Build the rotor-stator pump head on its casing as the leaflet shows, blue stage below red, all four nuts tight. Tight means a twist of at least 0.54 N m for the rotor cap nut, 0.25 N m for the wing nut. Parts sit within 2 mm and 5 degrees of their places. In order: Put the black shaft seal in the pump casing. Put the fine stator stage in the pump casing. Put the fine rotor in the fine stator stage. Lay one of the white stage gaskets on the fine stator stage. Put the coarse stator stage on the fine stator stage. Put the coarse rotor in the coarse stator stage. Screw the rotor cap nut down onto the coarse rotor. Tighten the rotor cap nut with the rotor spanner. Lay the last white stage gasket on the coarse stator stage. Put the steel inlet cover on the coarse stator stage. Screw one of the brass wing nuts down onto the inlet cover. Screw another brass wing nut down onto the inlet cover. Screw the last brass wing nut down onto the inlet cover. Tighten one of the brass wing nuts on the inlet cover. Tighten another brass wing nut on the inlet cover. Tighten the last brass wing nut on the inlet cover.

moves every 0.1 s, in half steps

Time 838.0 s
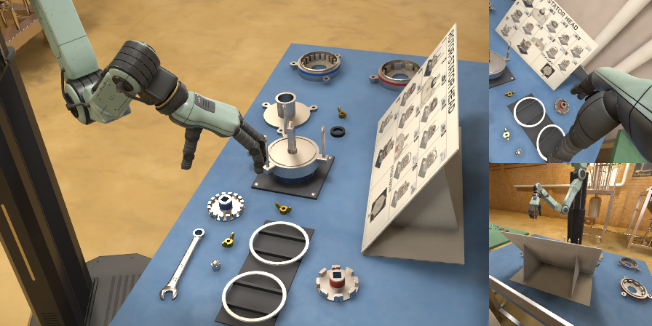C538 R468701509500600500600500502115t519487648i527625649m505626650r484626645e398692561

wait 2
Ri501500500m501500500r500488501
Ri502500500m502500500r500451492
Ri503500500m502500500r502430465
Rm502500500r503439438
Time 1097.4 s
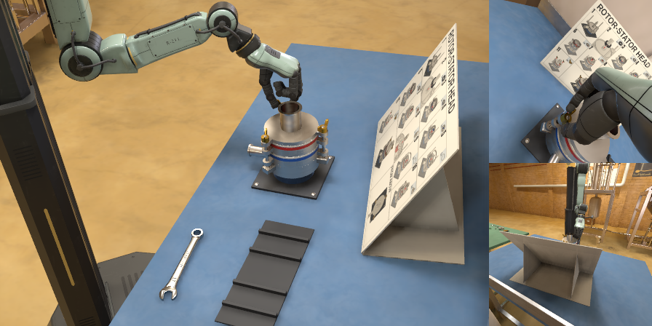C538 R501736609501600491599497485011t515534648i521577650m508553590r487549579e384691606

R500500500499524497500
R502500501t512507500i498498500
Rt513507499
Rt513508499i498498499
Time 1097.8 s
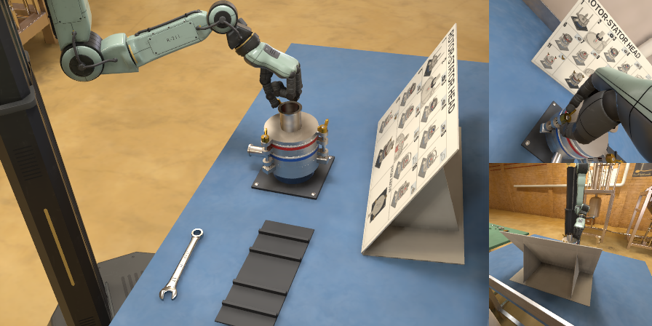C538 R501736609502600491597496475011t516534649i521577651m508553590r487549579e385691606

R502500501500504500500t514508499
R502500501500514500500t514509499i499498499
R502500501501524498500
R502502501499528497500t514509498i499497499
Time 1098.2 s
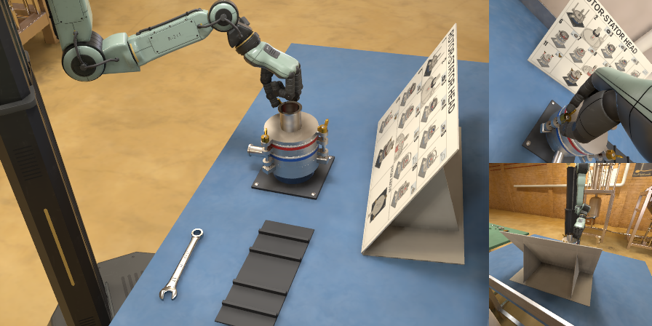C538 R501736608501600492595496468011t517535649i521577650m508553590r487549579e386691606

R502502501499530497500
R502500501499532497500t515510498
R502500501499532497500t517510498i499496499
R501500498499522497500t519511498
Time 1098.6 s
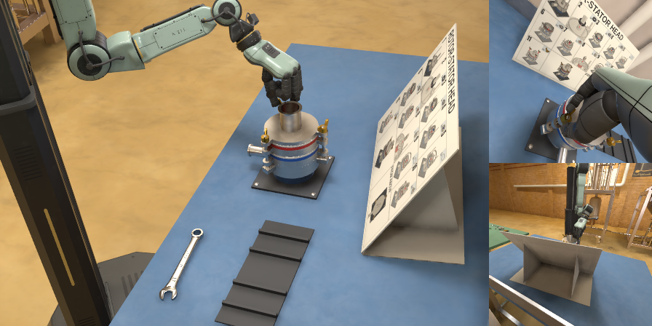C538 R501736609501600491586494449011t513534649i521577650m508553590r487549579e388691607

Rt521511497
Rt523512497
Rt524512497
R500500500500508500500t525513497i497496499
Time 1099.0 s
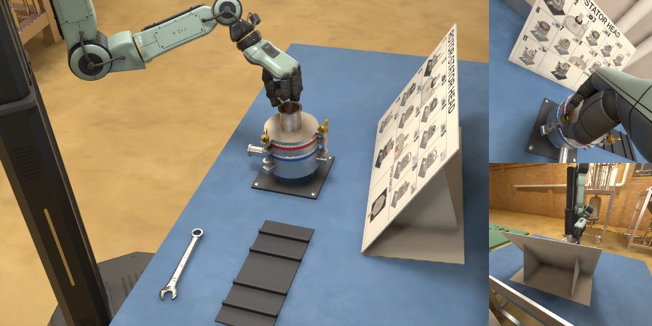C538 R501736609502600491585494447011t514535649i522576650m508553590r487549579e388691607

R500500500500518500500t526513496
R500500500500528500500t527514496
R500500500501534498500i497495498
R500500500499534497500t528514495
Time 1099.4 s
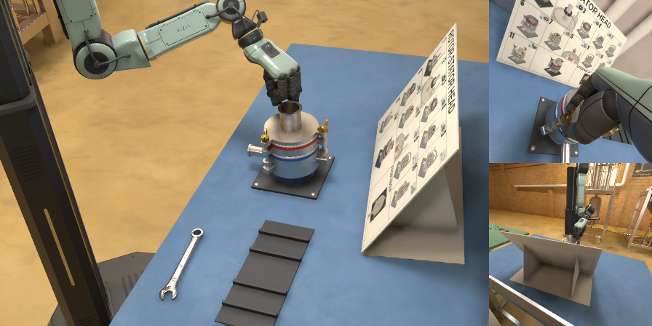C538 R501736609502600492575493434010t514535648i522577650m508553590r487549579e391691607

R500500500498524499500t529514495
R500500500500514500500t530514495
Rt530515495i496494498
Rt523510498i497496499
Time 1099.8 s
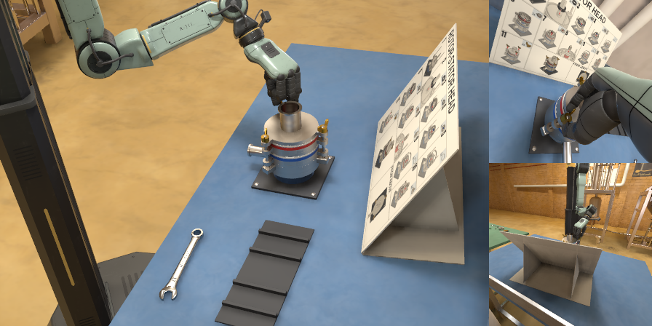C538 R501736609501600491572493431010t514535648i521577650m508553590r487549579e393691608

R500500500500510500500t510508499i499494499m500500498r500500499
R500500500500518500500t507511498i501490497m500499496r500500496
R498500499498526499500t507513498i501488497
R498500499499530497500t508511498i501491497m500500496r500500496
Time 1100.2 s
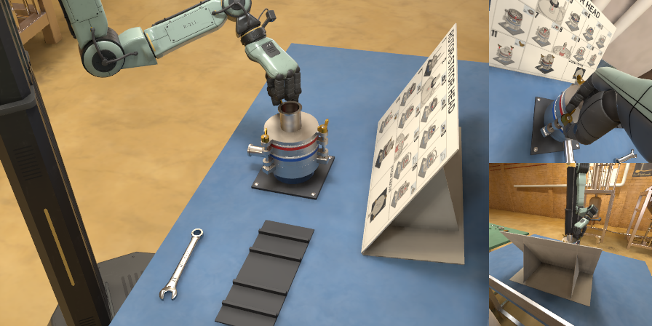C538 R501736609501600491564492423009t510536648i522576650m508552586r487549576e395691609

R497500498501530498500t509509499i500493498m500500496r500500497
R497500498500530500500t511507500i499494499m500500496r500500497
R497500498498528499500t512506500i498495499m500500496r500501497
R495500497498520499500t514505500i498496499m500500497
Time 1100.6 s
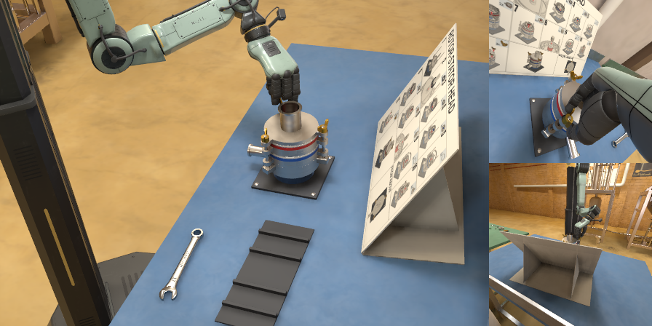C538 R502736609502600491550491414009t504535647i523575650m508552581r487549572e400691611

Ri498497499m500501498
Rt516504501i498498499m500501501r500500501
Rm500500503r500500502
R498498499500500500500t516503501i497499499m500500504r500500503
Rr500499503
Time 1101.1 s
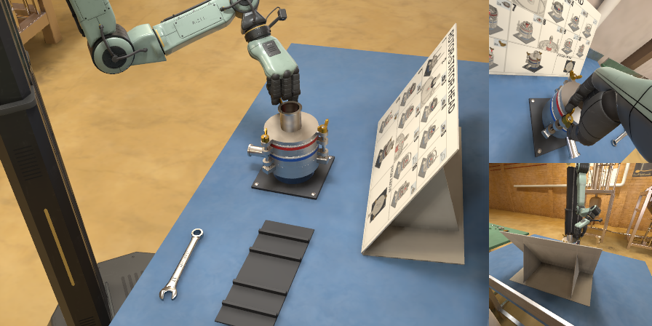C538 R502736609502600491550491414010t504535647i523575650m508553583r487550573e400691611

Rm500500502
Rm500500502r500500502
R500500500500500500500
hold
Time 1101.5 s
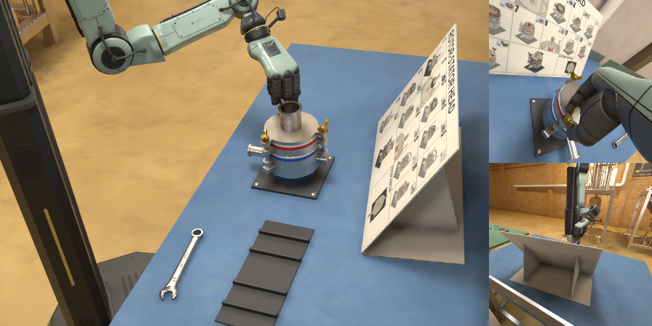C538 R502736609502600491552491415010t504534647i523575650m508553586r487549576e400691610

hold
hold
hold
R496500500499500502500t513504501i499499500
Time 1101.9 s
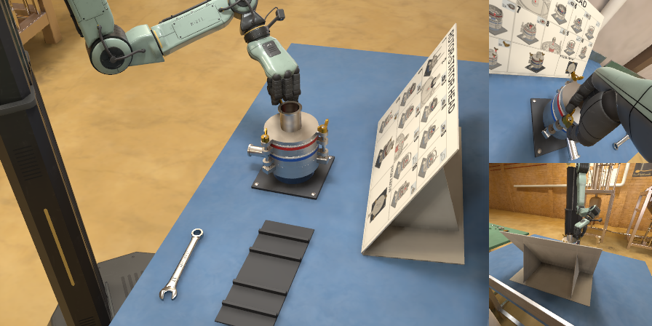C538 R502736609502600491553492415010t504534647i523575650m508553586r487549576e399691610

R492500498500488504500t513503501i499501500m500500502r500499502
R493500496500478504500t512501501i498502500m500500503r500499503
R495500497498472503500t512500501i499502500m500500503
R497500498499470502500t513500501i498503500r500500502
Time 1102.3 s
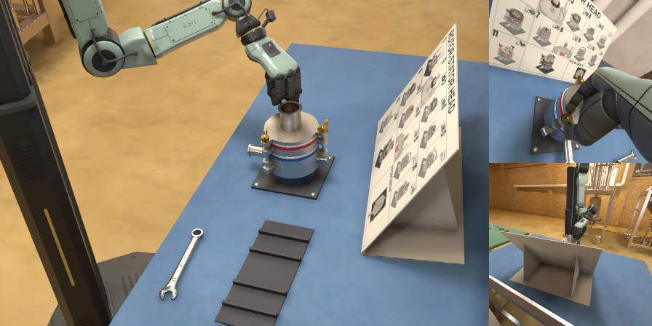C538 R501736609501600491569493428011t512534648i522577650m508553589r487548579e395691609

R497500498499470502500t513499501i498502500
R498500499499470502500t512500501i497503500
R500500500501470503500t511500501
R500500500501470503500t511500501
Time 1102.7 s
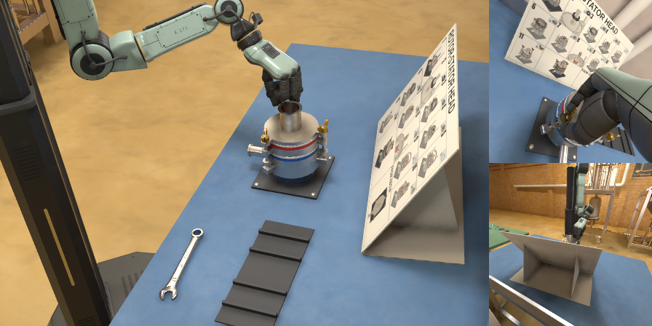C538 R500736608501600491584495447013t519534649i520578650m508553589r487548580e389691607

R502498501499470502500i498502501
R502500501499470502500
R501500503501470503500t505502500i499500500
R502498504501468503500t503503500i500498500
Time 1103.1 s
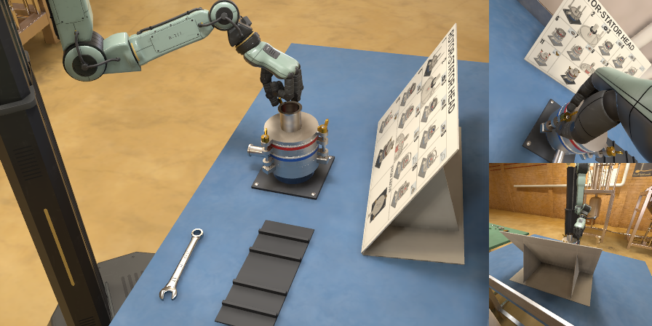C538 R501736609501600491595496468015t525532649i520580651m508553589r487548580e386691606

R502494501499470502500t500503499i500498499
R500474500500482500500t499503499
R500452500502492501500t498503499
R501452498502484501500t498502499
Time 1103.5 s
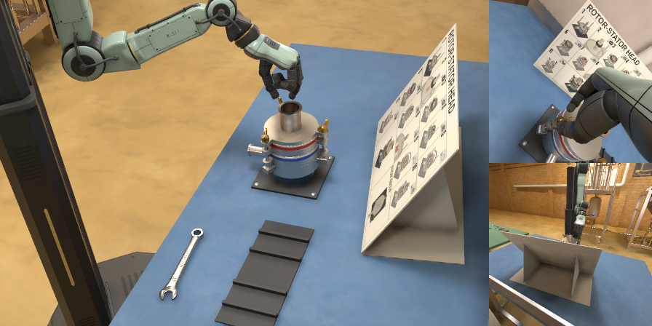C538 R501729609501600491598497482011t524535649i520578650m508553589r487548580e386691606

R502464497503472499500t496500500
R504470493503466499500t496499500
R506470490503464499500
R508472486504464500500
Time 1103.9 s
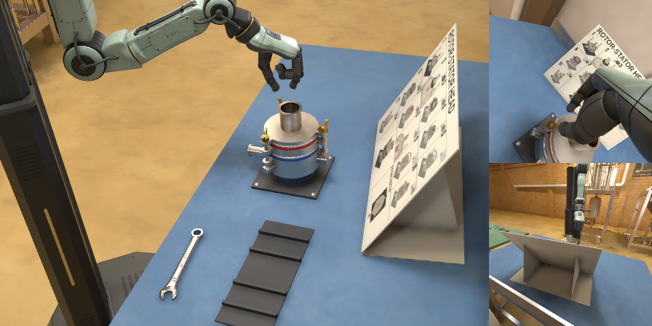C538 R502722607504600494600496509011t520535648i520578650m508553589r487548580e387691607

R512474484504464500500
R513478482502464501500
R516480481502464501500
R518482478503464502500
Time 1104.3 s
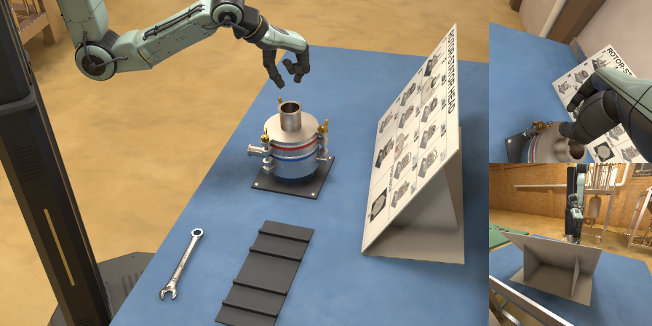C538 R505717603505600497593496536011t520535648i520578650m508553589r487548580e395691605

R517484475503466502500
R519488476503466502500
R519492476503464502500
R520492474503464502500
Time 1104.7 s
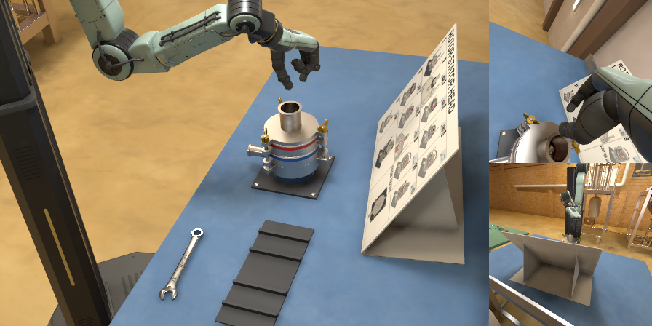C538 R509715598504600501579496561011t520535648i520578650m508553589r487548580e407689600

R521494473503464502500
R521498473501464503500
R520500474501466503500
R521502475502466504500
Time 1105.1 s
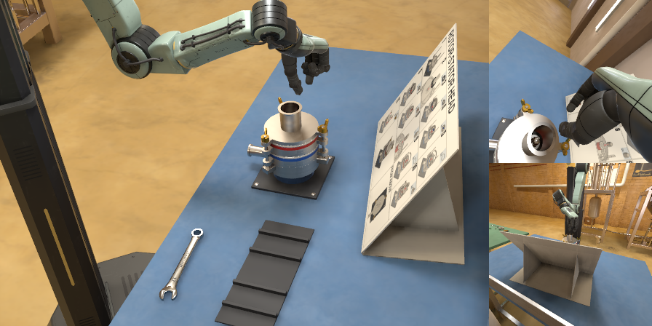C538 R514714592502600503560496580011t520535648i520578650m508553589r487548580e420685594

R521506475502464504500
R519508476502464501500
R519510476502464501500
R519512476501464503500
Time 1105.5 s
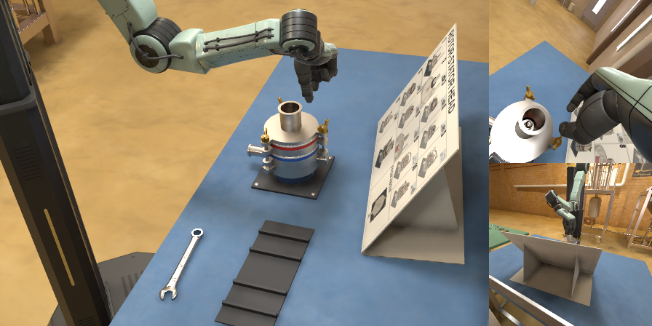C538 R518717587500600505535495594011t520535648i520578650m508553589r487548580e433679587

R519516479501466503500
R517520482501466503500
R515522483501464503500
R513524486499464502500
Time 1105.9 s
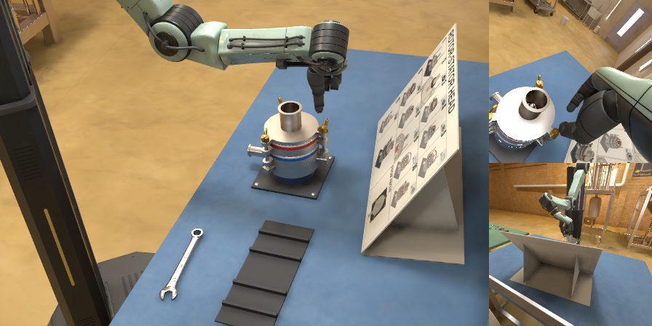C538 R521721583496600506508495600011t520535648i520578650m508553589r487548580e446670582

R511526490498464503500
R508526491498466503500
R506526494499468502500
R504522498499474502500
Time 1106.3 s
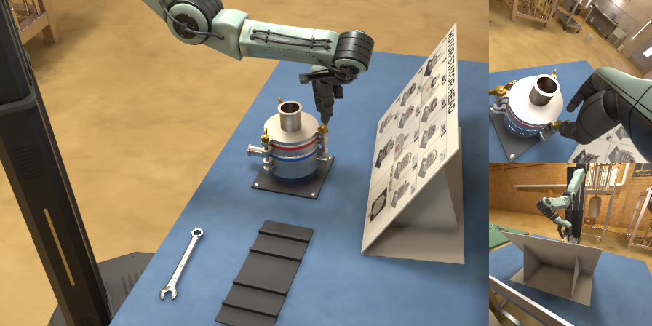C538 R523728581492600504482495598011t520535648i520578650m508553589r487548580e457659580

R503514499499482502500
R500506500
R499500502500498500500
hold
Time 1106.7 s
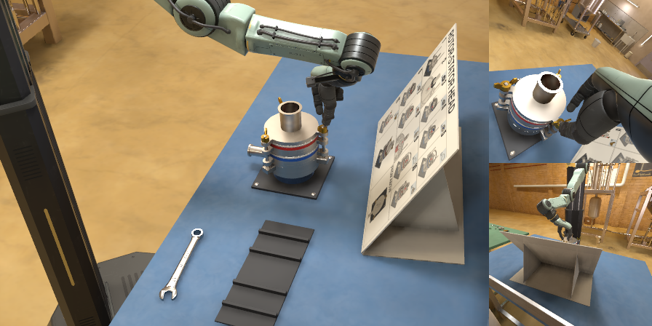C538 R523729581492600503476495597011t520535648i520578650m508553589r487548580e461655579

R500500500
hold
R500502500t500501500
R500510500498504499500t500502500i500498500
R500518500498508499500t501513497i502488497m500500498r500500498
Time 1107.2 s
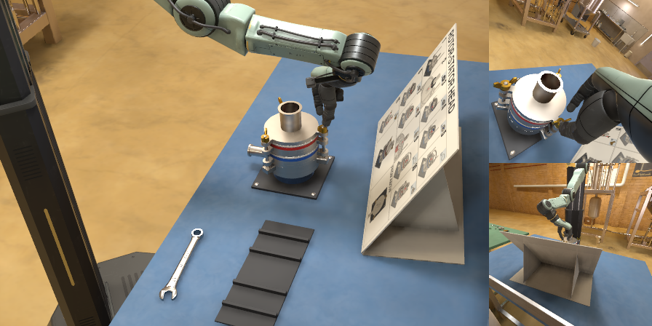C538 R523730581492600503478495597011t520535648i521578650m508553589r487548580e461655579

R501522498500508500500t500501500i500498500m500500501r500500499
R501520498t500507498i501494498m500500499r500500499
R501520498t501513496i502488496m500500497r500500497
R500520500t499496501i499504501m500500501r500500501
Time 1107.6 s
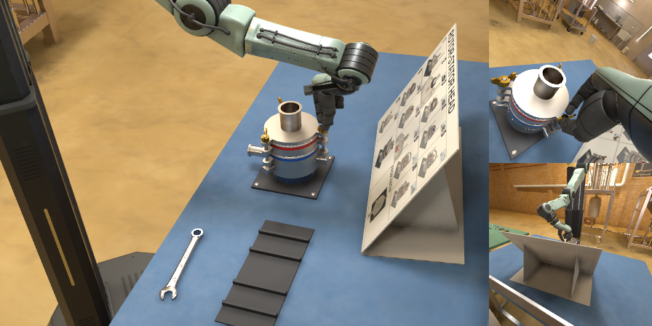C538 R523735581492600503481495598000t520545646i522568647m508553588r487548578e462654579

R500512500
Rt499487503i498511503m500500502
Rt500490502i498511503m500500501
Rt500496501i499504501
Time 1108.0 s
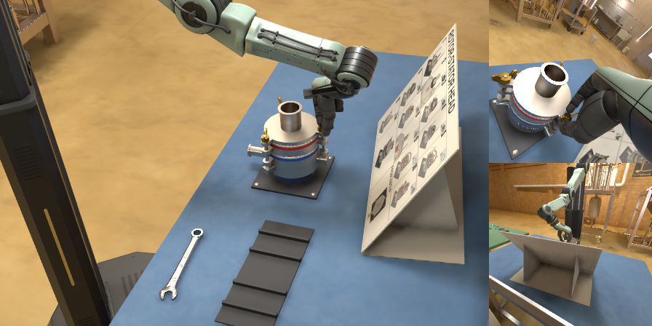C538 R523736581492600503481495598011t519535649i521577650m508553589r487548580e463653578

R500498500500504500500t500501500i500499500
R498498499497516501500
R498498499497528501500
R499500502497534501500
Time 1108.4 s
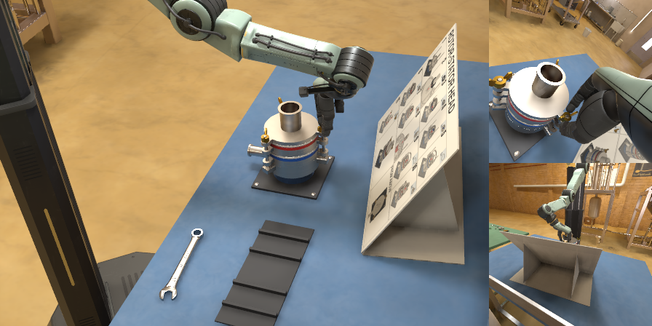C538 R523736581492600503493496600010t519536649i521576650m508552590r487548580e458658579

R499502502497536501500
R499500502497536501500
R500500500497536501500
R500500500497536501500
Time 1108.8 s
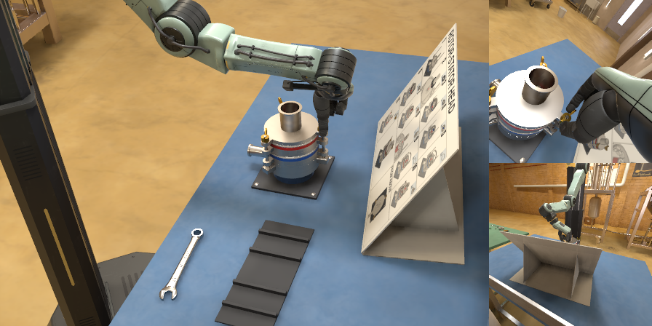C538 R523736581491600503521499598010t519536649i521576650m508552590r487548580e448668581

R500500500497536501500t501501500
R500500500497536501500i500499500
R501502498497536501500t504502500
R503502499496536500500t507503500
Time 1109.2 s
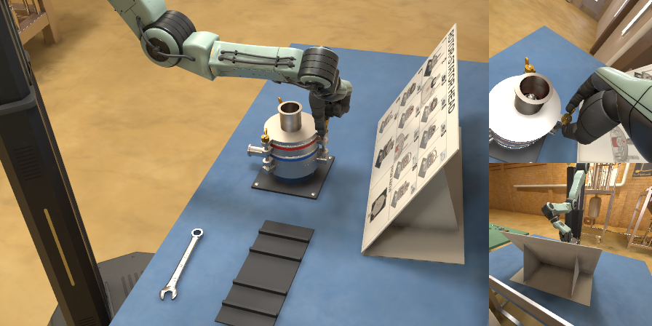C538 R523736581491600503546501589011t513535648i522577651m508552590r487548580e440674584

R503502499496538500500t509503500i498498499
R504502498497538501500t511504500
R502502497497538501500t513504500
R502500497496538500500t514505500
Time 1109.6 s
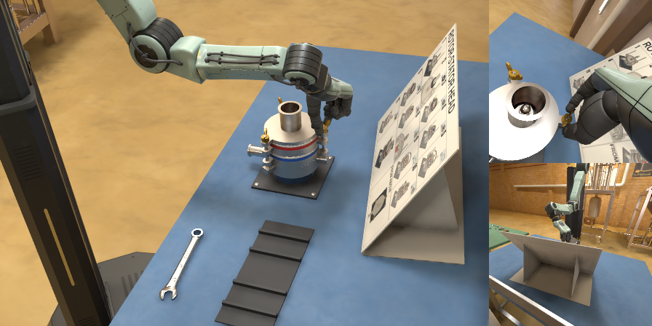C538 R523736581491600503568503573011t513534648i522576650m508552590r487548580e432679587

R502500497496536500500t515505500i497498500
R502502497497524501500t516506500
Rt518507499
Ri498498499
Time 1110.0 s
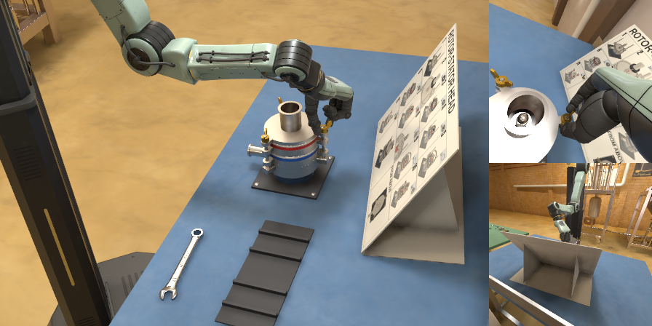C538 R523736581492600503579505561011t518535649i521576651m508552590r487548580e428682590

Rt514507498
Rt513507498
Rt512507498
Rt512508498
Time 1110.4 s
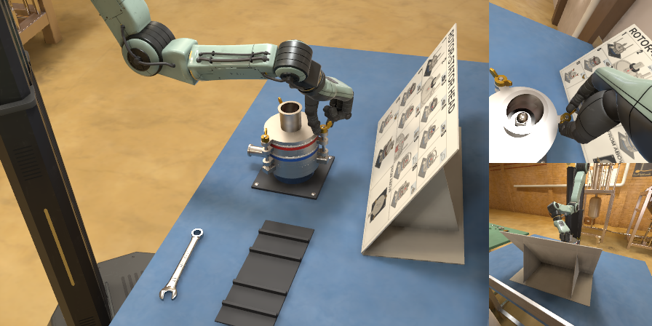C538 R523736581492600503579505561010t520535649i521576650m508553590r487548580e428682590

R496502502
hold
hold
R498502503499516502500i498497499
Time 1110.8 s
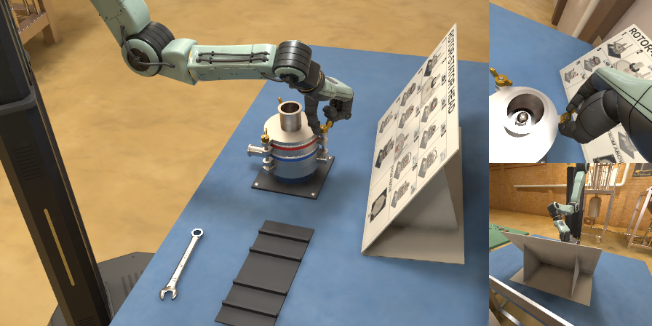C538 R523736581492600503579504561010t520536649i521577650m508553590r487548580e428682590

R498502503496528502500t511508498
R498500503496532502500
R499502502497532501500
R499502502497532501500t513509498
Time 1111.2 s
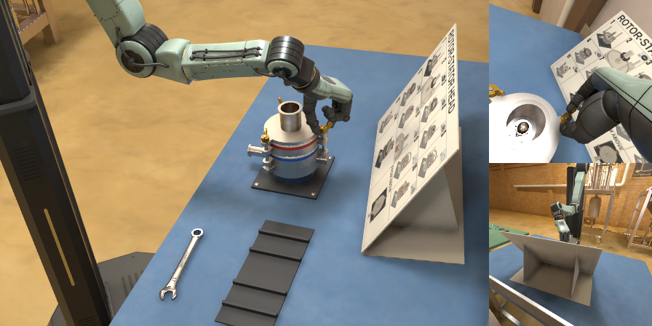C538 R523736581492600503590506544010t519535649i521577650m508553590r487548580e423684593

R499500502497532501500i499496499
R499500502499522502500
hold
Rt515510498
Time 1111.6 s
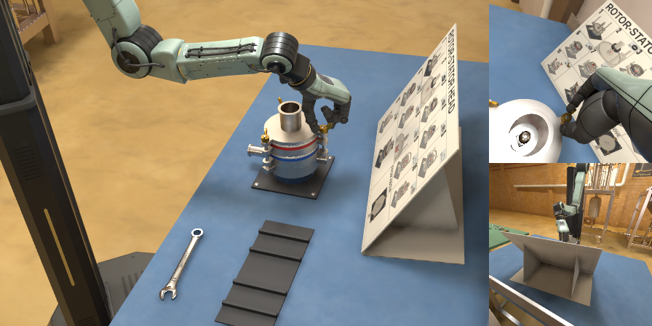C538 R523736581492600503595507531010t518535649i521577650m508553590r487548580e420685594

hold
hold
R499502502497514501500t515510498i499495499
R499502502497528501500t515511498
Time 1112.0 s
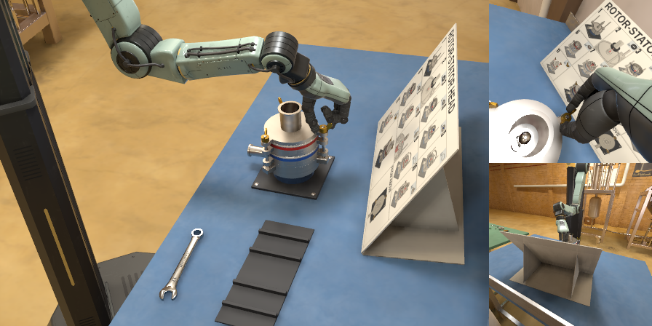C538 R523736581492600503596507528010t518535649i521577650m508553590r487548580e419686595

R499500502497532501500
R499502502496534502500
R499502502496534502500t517511497
R499502502497532501500t518511497i499494499
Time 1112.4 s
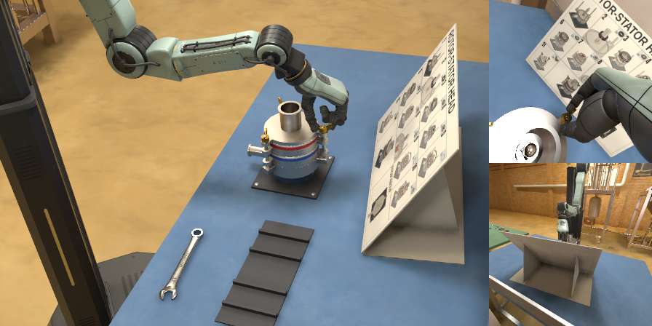C538 R523736581492600503599508506010t517536649i521577650m508553590r487548580e416687598

R500502500499522502500t519512497
R500502500499512502500
Rt519512496
Rt520513496
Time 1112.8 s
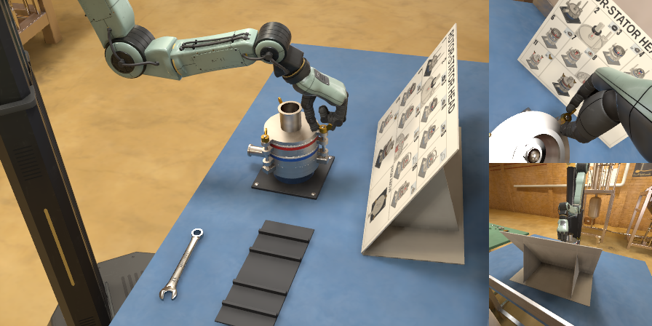C538 R523736581492600503600508498010t517535649i521576651m508553590r487548580e415687599

R499502502499506502500i499494498
R499502502499516502500t520513496
R499502502499526502500
R499502502496530502500t521514496
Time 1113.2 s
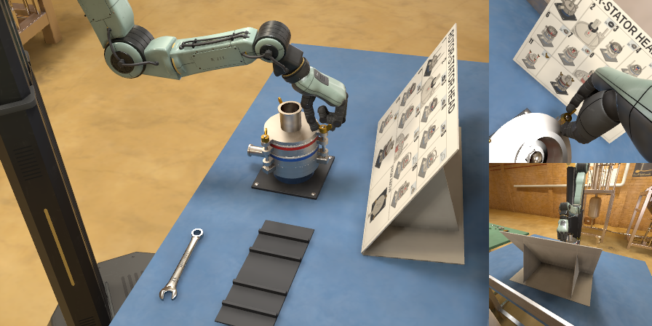C538 R523736581492600504599508490010t517535649i521576650m508553590r487548580e415688599

R499500502496532502500
R500500500496532502500t523514495i499493498
R500500500496532502500t524514496
R500500500497524501500t526514496
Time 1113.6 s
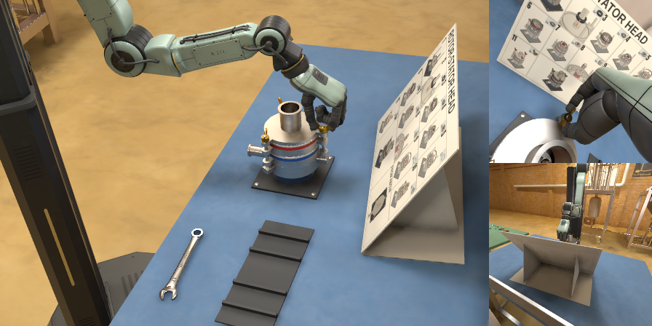C538 R523736581492600503595509472010t513535648i522577650m508553590r487548580e414688601

R498500499
Rt529516495i497492498
Rt530516495
Rt530517495
R498500499498518503500t531517495i497492498
